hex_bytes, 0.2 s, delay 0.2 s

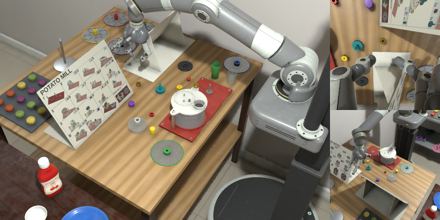R -131 1187 1494, -4 100 3, -83 -5 55, 40, tips 0 -33 176, 30 119 162, 0 31 178, -30 124 157. Camera 1373, 0 72 69, 100 0 0

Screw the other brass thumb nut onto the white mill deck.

7FD7E79318068007F2BC1800800800800800800800800800800800800
